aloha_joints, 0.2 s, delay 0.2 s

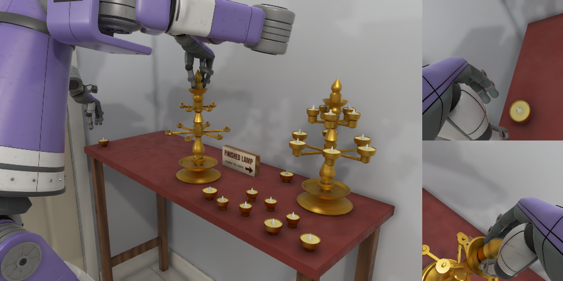R joints 100 38 -77 125 48 -102 89, 470 -83 299, 0 1 -100, 98 -19 0, 21, tips 14 28 125, 24 65 125, 6 63 126, -10 43 55. L joints 44 66 -41 96 31 -52 61, 506 426 99, 4 2 -100, -92 -40 -4, 46, tips 15 -16 125, 24 -78 125, 6 -77 125, -10 -40 66. Torso joints 465. Base. Camera -406 -649 431, 82 49 -29, 51 -86 1
[0.771, 1.155, -0.715, 1.668, 0.543, -0.903, 1.057, 0.48, 0.015, -0.016, 0.125, 0.024, -0.078, 0.125, 0.006, -0.077, 0.125, -0.010, -0.040, 0.066, 1.753, 0.656, -1.346, 2.179, 0.837, -1.774, 1.560, 0.22, 0.014, 0.028, 0.125, 0.024, 0.065, 0.125, 0.006, 0.063, 0.126, -0.010, 0.043, 0.055, 0.465, 0.000, 0.000, 0.000]

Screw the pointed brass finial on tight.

[0.771, 1.155, -0.715, 1.668, 0.543, -0.903, 1.057, 0.48, 0.015, -0.016, 0.125, 0.024, -0.078, 0.126, 0.006, -0.078, 0.125, -0.010, -0.040, 0.065, 1.753, 0.654, -1.347, 2.179, 0.836, -1.775, 1.561, 0.28, 0.014, 0.026, 0.125, 0.024, 0.067, 0.125, 0.006, 0.068, 0.126, -0.010, 0.042, 0.058, 0.465, 0.000, 0.000, 0.000]
